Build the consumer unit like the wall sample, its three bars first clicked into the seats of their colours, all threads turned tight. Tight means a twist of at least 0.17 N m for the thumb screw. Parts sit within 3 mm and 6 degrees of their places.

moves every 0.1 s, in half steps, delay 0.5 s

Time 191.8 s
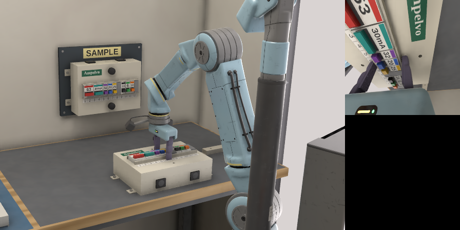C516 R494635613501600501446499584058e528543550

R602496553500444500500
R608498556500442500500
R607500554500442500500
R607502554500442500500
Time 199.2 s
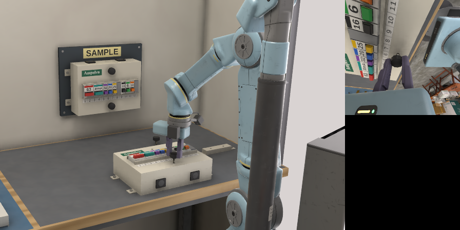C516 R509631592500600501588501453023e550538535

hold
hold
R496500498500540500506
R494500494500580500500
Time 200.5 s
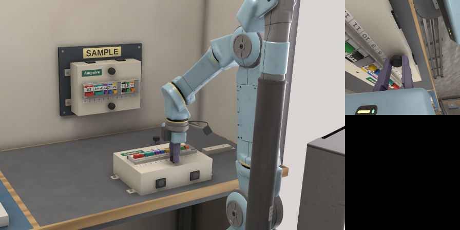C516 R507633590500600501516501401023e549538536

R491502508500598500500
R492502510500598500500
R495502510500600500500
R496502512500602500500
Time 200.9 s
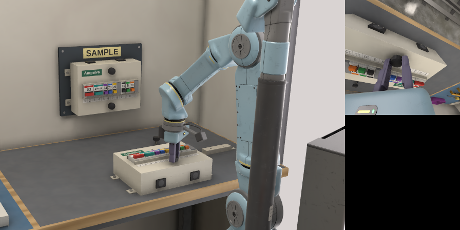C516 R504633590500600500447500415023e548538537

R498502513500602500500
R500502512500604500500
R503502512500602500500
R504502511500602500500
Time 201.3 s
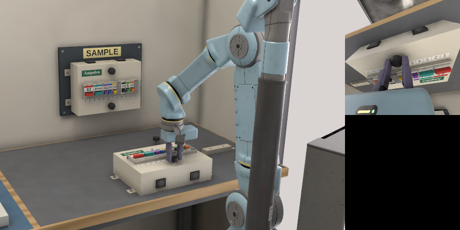C516 R503633592500600501404500472023e547538539

R506502510499602498500
R507502508500602500500
R509502507500602500500
R509500504500602500500
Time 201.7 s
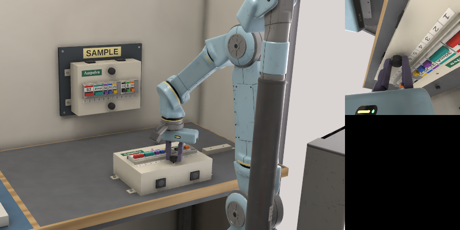C516 R503633594500600501411499546023e547538540

R508500502500600500500
R509502499500600500500
R509500499500592500500
R504500500500556500500
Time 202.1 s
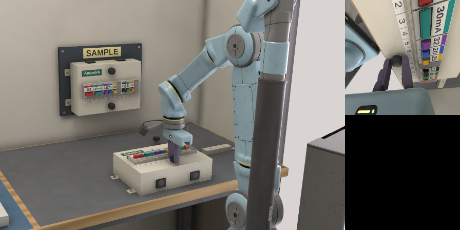C516 R505633596500600501468499595023e547538540

R501500502500520500500
hold
hold
R501500502500498500510
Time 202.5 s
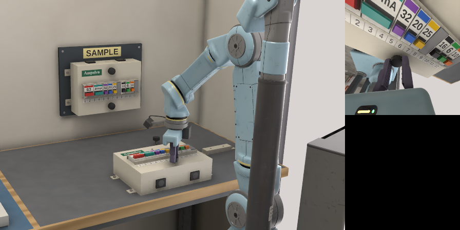C516 R507633596500600501532500595023e547538540

R500500504500492500506
R497500507500456500500
R491500505500418500500
R489500502500400500500
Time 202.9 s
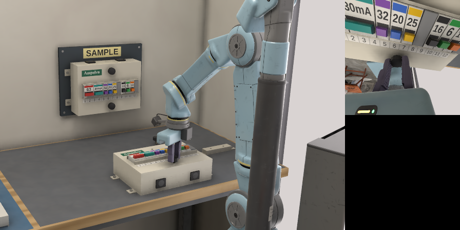C516 R507633595500600500556500583023e548538539

R488502500500396500500
R487502498500398500500
R488500496500396500500
R489500493500396500500
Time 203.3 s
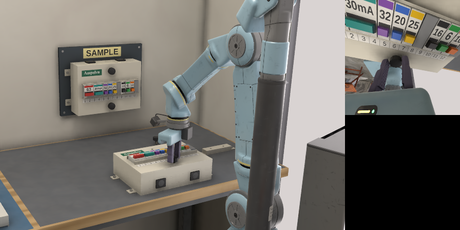C516 R507633596500600500536500593029e547538540

R490500492500398500500
R492500491500398500500
R496500489500400500500
R497500488500398500500
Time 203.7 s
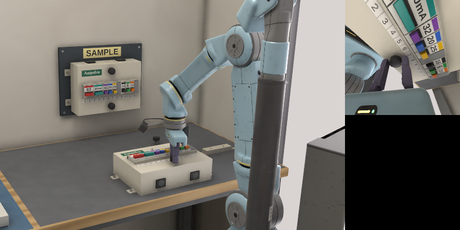C516 R504633596500600501460499592029e546538541

R499500487500398500500
R502500487500400500500
R504500488500400500500
R505500490500400500500
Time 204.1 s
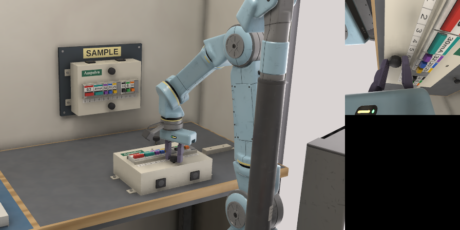C516 R502633594500600501408500538029e546538540

R508500490500404500500
R509500492500404500500
R510500494500404500500
R510500497500406500500
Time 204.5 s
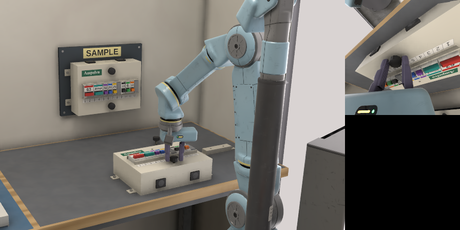C516 R502633592500600501404500473029e547538539

R512500500500406500500
R512500500500406500500
R513500502500406500500
R512498504500406500500
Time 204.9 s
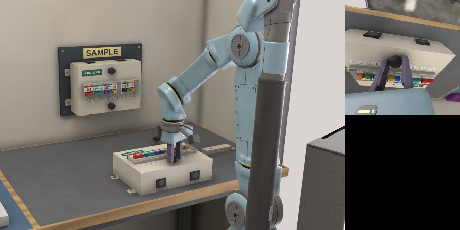C516 R504633590500600501455501411029e549538537

R510500508500404500500
R507500508498404501500
R507500508498406501491
R504500507500434500500
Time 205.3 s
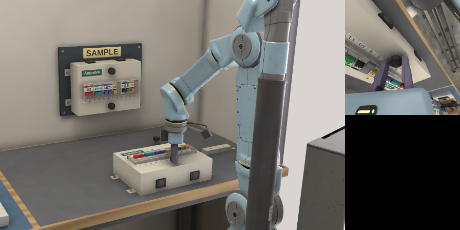C516 R507633589500600501524501403029e549538536

R499500505
R497500499500524500500
R496500493500566500500
R493500492500588500500
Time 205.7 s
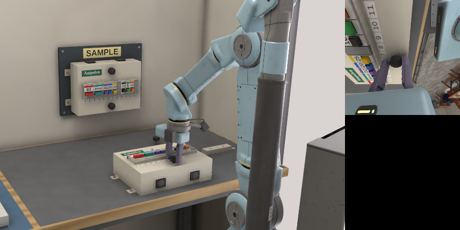C516 R508633591500600500576500435029e550538536

R491500493500596500495
R492500495500594500500
R491500496500594500500
R490500499500594500500
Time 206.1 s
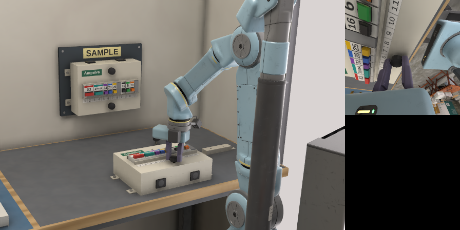C516 R508633591500600501585500447024e549538536

R490500499500594500500
R489500502500596500500
R490500503500596500500
R491500505500596500500
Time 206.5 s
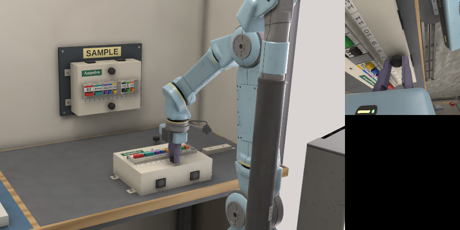C516 R507633590500600500531501405023e549538536

R492500507499598498500
R493500509499598498500
R495500508500598500500
R496500509500598500500
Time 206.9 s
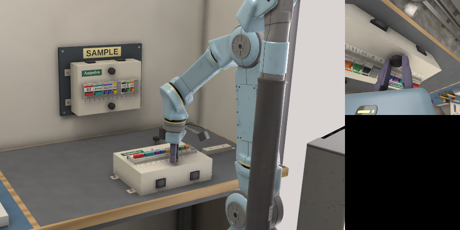C516 R505633590500600501461500408023e548538537

R499500510500600500500
R500500512500602500500
R502500511499602498500
R503500510500602500500
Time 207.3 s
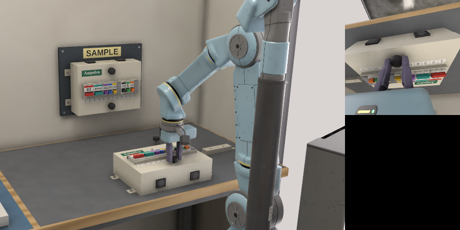C516 R503633592500600500409500458023e547538539

R505500509500604500500
R507500508500604500500
R509500507500604500500
R509500504499602498500
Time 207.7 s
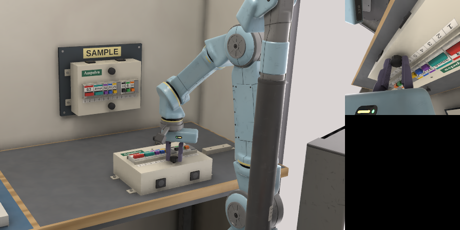C516 R503633594500600501405500532023e546538540

R510500501499602498500
R509500499500602500500
R511500498500604500500
R508500498500584500500
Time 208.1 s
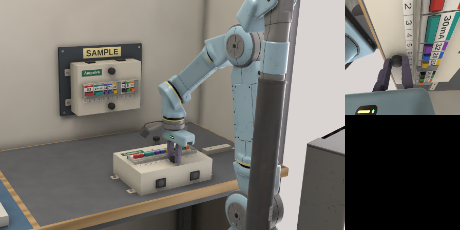C516 R504633595500600501446499584023e546538540

R503500498500542500500
R500500500500512500500
hold
hold
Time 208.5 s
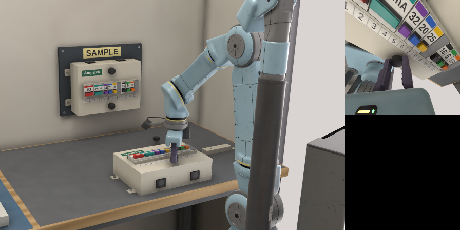C516 R507633596500600501529499596023e547538539

R501500502500500500510
R502500503500494500506
R497500507500458500500
R491500505500418500500
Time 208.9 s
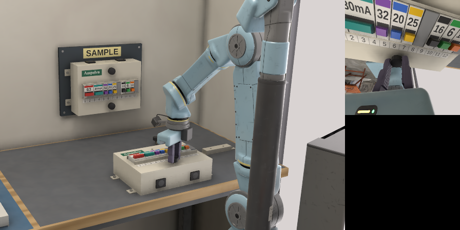C516 R508633595500600501555499584023e547538539

R488500503500400500500
R488500500500398500500
R487500498500396500500
R488500496500396500500
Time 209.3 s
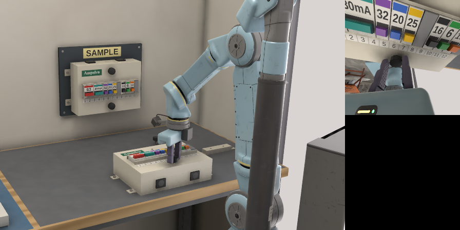C516 R508633596500600501544499590030e547538539

R489500493500398500500
R489500490500396500500
R494500490500398500500
R496500489500398500500
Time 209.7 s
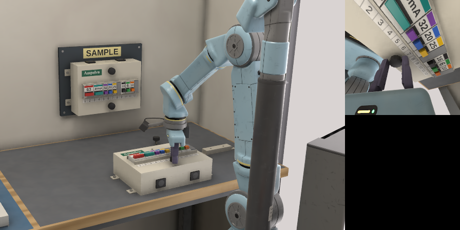C516 R505633596500600501469499595030e546538540

R497500488500396500500
R500502488500398500500
R502500487500402500500
R503500489500402500500
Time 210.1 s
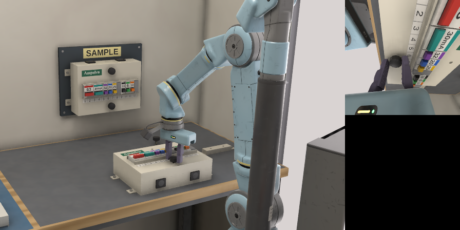C516 R503633595500600501412499547030e546538540

R505500490500400500500
R508500490500402500500
R509500492500402500500
R510500494500404500500
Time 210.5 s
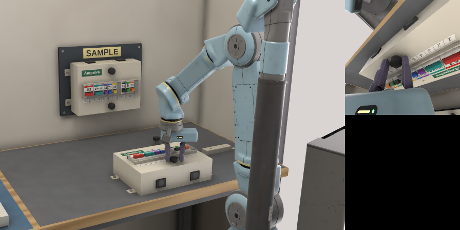C516 R503633592500600500404500473030e547538539

R510500497501406502500
R511500498501406502500
R512500500500404500500
R513500502500404500500
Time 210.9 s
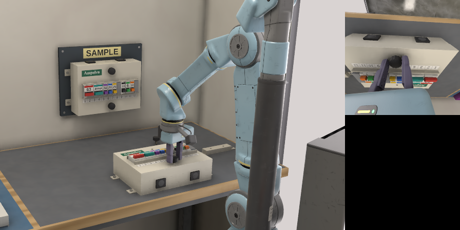C516 R504633590500600500447500415030e548538537

R512500504500406500500
R511500507500406500500
R508500509500404500500
R505498509501408502491
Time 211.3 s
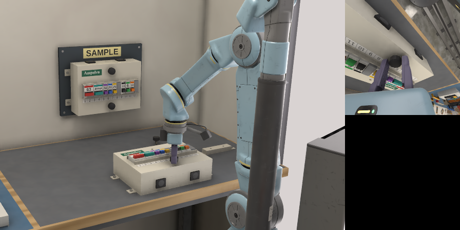C516 R506634589500600500515500401030e549538536

R502500508500434500500
R500500504500472500500
R499500498500522500500
R496500493500566500500
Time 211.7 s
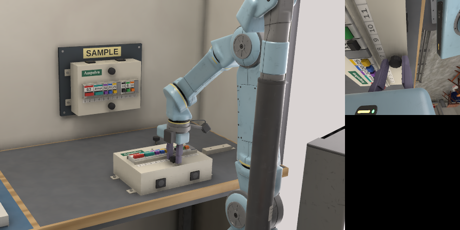C516 R509634591500600501576500435030e550538536

R495500491500590500495
R493500492500594500500
R492500495500594500500
R491500496500594500500
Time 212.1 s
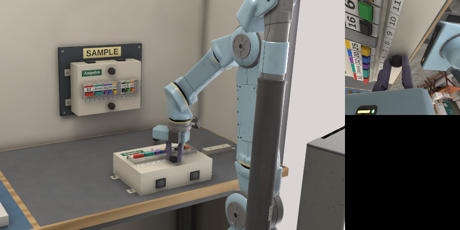C516 R509633591500600501588501453024e549538536

R492500498500596500500
R490500499500596500500
R491500501500594500500
R492500502500596500500
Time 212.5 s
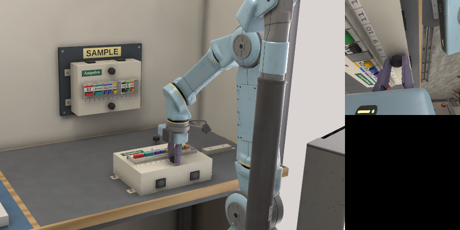C516 R507633590500600501539501408024e549538536

R491500505500596500500
R492500507500598500500
R495500508500600500500
R496500509500598500500
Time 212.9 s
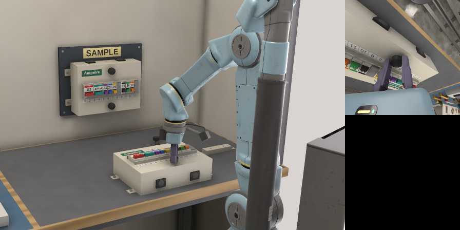C516 R505633590500600501469501405024e549538537

R498500508500598500500
R499500510500600500500
R501500509500602500500
R503500510500602500500
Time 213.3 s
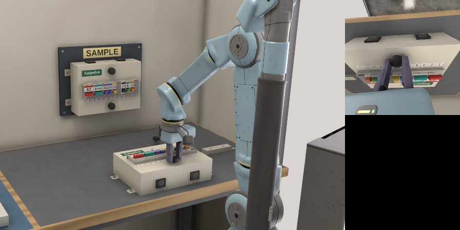C516 R503633591500600501413500450024e547538538

R505500509500602500500
R507500508500602500500
R509500507500602500500
R510500505500604500500
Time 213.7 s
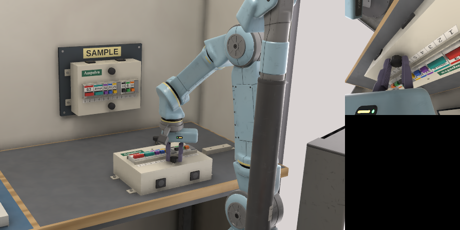C516 R503633594500600501403500523024e546538540

R509500504500602500500
R510500501500602500500
R511500498500602500500
R511500498500604500500
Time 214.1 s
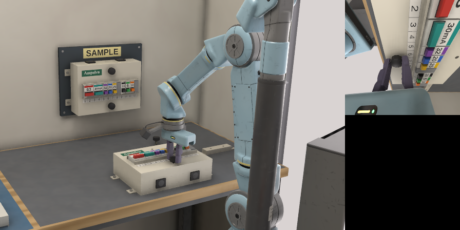C516 R504634595500600501446499584024e546538540

R508500498500584500500
R503500498500542500500
hold
hold
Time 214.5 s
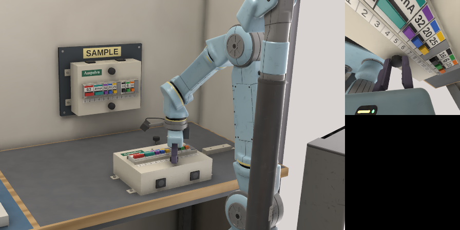C516 R507634596500600501519499598024e547538540

R501500502500500500510
R502500503500492500505
R498500504500456500500
R491500505500418500500
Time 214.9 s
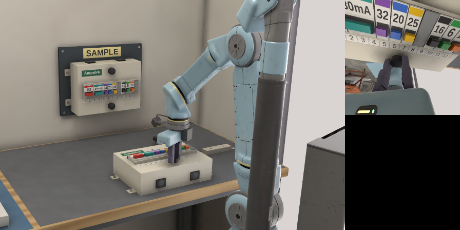C516 R508634595500600501555499583024e547538539

R488500503500400500500
R487500501500398500500
R487500498500396500500
R488502496500398500500
